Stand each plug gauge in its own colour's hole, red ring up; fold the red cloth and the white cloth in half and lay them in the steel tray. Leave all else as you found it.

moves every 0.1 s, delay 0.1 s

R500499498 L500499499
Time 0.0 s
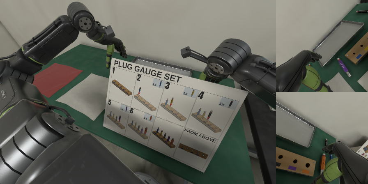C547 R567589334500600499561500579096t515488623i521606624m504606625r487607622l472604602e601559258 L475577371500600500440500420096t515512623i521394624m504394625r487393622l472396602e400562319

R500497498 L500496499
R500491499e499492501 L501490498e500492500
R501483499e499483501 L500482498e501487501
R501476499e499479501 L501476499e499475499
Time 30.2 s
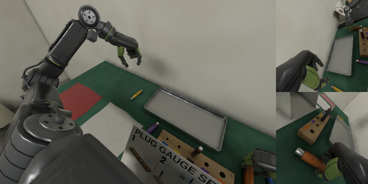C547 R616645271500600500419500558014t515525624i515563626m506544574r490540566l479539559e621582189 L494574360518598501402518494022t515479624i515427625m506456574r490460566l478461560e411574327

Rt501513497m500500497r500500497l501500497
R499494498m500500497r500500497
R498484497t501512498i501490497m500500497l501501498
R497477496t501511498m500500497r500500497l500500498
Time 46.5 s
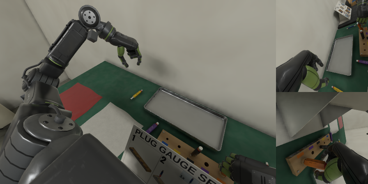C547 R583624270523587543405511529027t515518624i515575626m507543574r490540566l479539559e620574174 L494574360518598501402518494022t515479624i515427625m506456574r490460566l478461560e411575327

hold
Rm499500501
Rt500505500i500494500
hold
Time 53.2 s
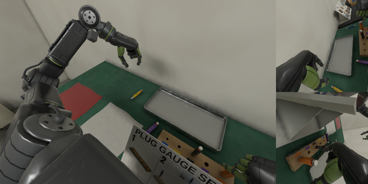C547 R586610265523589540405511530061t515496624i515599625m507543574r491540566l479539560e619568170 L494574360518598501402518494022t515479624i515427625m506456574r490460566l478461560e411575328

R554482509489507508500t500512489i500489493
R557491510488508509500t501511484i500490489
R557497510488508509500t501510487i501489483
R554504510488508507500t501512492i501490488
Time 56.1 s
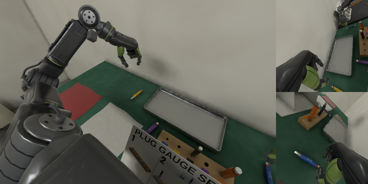C547 R639638273500600500415500552016t517525607i517569607m507543575r490540566l479539560e625569203 L494574360518598501402518494022t515479624i515427625m506456574r490460566l478461560e411574327

hold
R498511498
R496522498e498508504
R496524498e498509506
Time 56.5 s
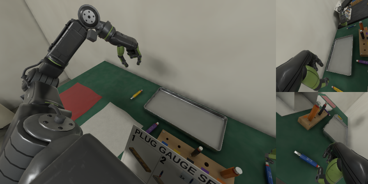C547 R639640273500600500415500552016t517525607i517569607m507543575r490540566l479539560e625568204 L494573360518598501402518494022t515479624i515427625m506456574r490460566l478461560e411574327

R498520498501501500500e498509503
R498517498e499509505
R498513499
R499507499
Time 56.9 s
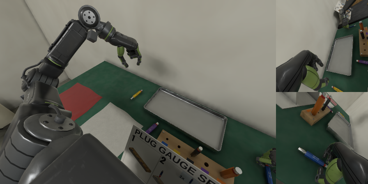C547 R638650273500600500415500553016t517525607i517569607m507543575r490540566l479539560e624572205 L494574360518598501402518494022t515479624i515427625m506456574r490460566l478461560e411574327

hold
hold
hold
R500502499i499500501
R500503499
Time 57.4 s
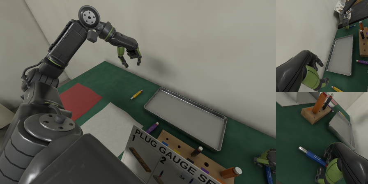C547 R638652273500600501415500553016t517525606i517569607m507543575r490540566l479539560e624573206 L494574360518598501402518494022t515479624i515427625m506456574r490460566l478461560e411574327

hold
hold
R500502498t500505500i500496501
R500501498
Ri501496501
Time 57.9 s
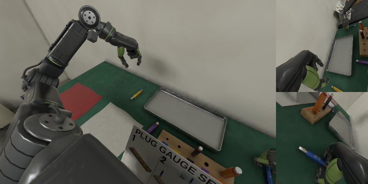C547 R638652273500600501415500553016t517525606i517568607m507543575r490540566l479539560e624573206 L494574360518598501402518494022t515479624i515427625m506456574r490460566l478461560e411575327

Ri501495500
hold
Rt500502500i500495500
Ri500496501
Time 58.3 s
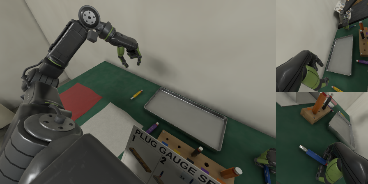C547 R638652273500600501415500553009t517530606i518564607m507543575r490540566l479539560e624573206 L494574360518598501402518494022t515479624i515427625m506456574r490460566l478461560e411574327

Rt501502501i500496501
R500501498t501503500i501496500
Rt500499500i500495500
R501500497t500501499i500499499l500500499
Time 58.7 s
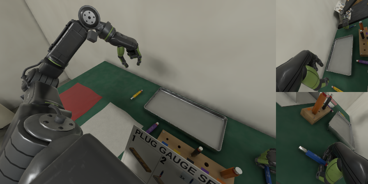C547 R638652273500600501415500553005t517532607i518560608m507543575r490540566l479539560e624573206 L494574360518598501402518494022t515479624i515427625m506456574r490460566l478461560e411574327

R500494496t500503498i500497498m500500497r500501498l500500498
R500486496t501505498r500500497l501500497
R498481496m500500497r500500497
R497480495t500502499m500500497r500500497l501500497
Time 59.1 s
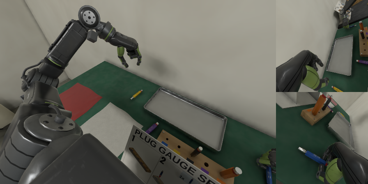C547 R637649272500600500415500553004t517533606i518560607m507544572r490540565l479539558e624572204 L494574360518598501402518494022t515479624i515427625m506456574r490460566l478461560e411574327

R496481494i500497499m500500497r500500497
R496482495m500500497r500500497
R498489496m500500497r500501498l500501499
hold
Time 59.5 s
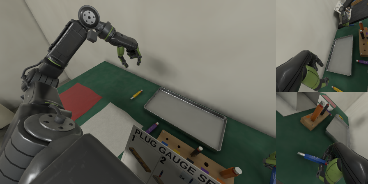C547 R636641270500600501415500553004t518533606i518560608m507544569r491540561l479539555e625568199 L494574360518598501402518494022t515479624i515427625m506456574r490460566l478461560e411574327

Rm500500499r499501499
hold
hold
Rt500501500m500500501e501493504
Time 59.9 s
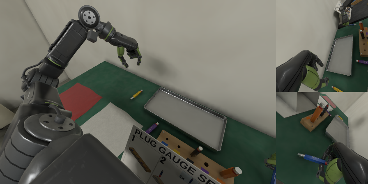C547 R636641270500600500415500553004t518533606i518560608m507544567r490541560l479540554e625568199 L494574360518598501402518494022t515479624i515427625m506456574r490460566l478461560e411574327

R499499499e502485508
Re502485509
Rr500500501e501486508
Re501487510
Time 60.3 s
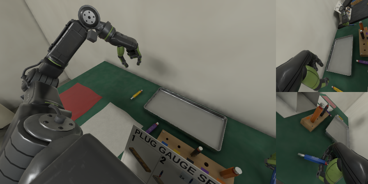C547 R636640270500600501415500553004t518532607i518560608m507544568r490541560l479540554e626562201 L494574360518598501402518494022t515479624i515427625m506456574r490460566l478461560e411574327

Re500487510 Le500500500
Re499485513
R499498499500500500500e499486512 Le502500501
Re499484515
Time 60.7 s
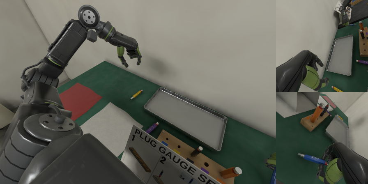C547 R636640270500600501415500553004t518532607i518560608m507544568r490541561l479540555e626557203 L494574360518598501402518494022t515479624i515427625m506456574r490460566l478461560e411574327

R500498500e499489512
hold
hold
hold
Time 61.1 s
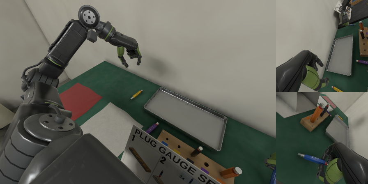C547 R636640270500600501415500553004t518532607i518560608m507544568r490541561l479540555e625552207 L494574360518598501402518494022t515479624i515427625m506456574r490460566l478461560e411574327

R494483501503498499500t500503498e501496490
R488467506506495498500t500506497i501494498r500501499e501493481
R482465512507493497500t500508496i501492496m500501498r500501498l500501498e500494483
R475474517508492497500m500500497r500501497e500500490
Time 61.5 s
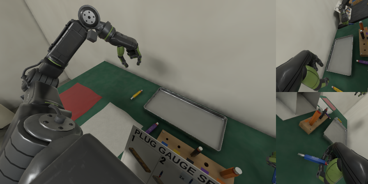C547 R634633272501600505413499550004t517533606i518559608m507544568r490541560l479540555e625550202 L494574360518598501402518494022t515479624i515427625m506456574r490460566l478461560e411574327

R468482525508490497500t501508496l500501498e501508501
R463489531508488498500m500501498r500501498l500501498e501514511
R461492534509488498500t501508497m500501498r500501498e500509517
R459494533509488498500e499504523
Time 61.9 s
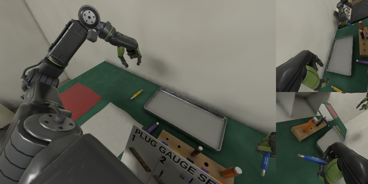C547 R621625283504598517407498536003t517533606i518559608m507544565r490542557l478541552e626553202 L494574360518598501402518494022t515479624i515427625m506456574r490460566l478461560e411574327

R457494531510488498500e498500524
R456494527510488498500e497499523
R454494521509488499500
R452494514509488499500
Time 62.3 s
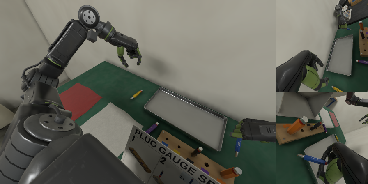C547 R602623298503595531402497517004t517533606i518559608m507545563r490543556l478542551e625553211 L494573360518598501402518494022t515479624i515427625m506456574r490460566l478461560e411574327

R451494508510488500500
R449495503510488501500e498503511
R448496499509488501500e497499513
R447496497509489501500
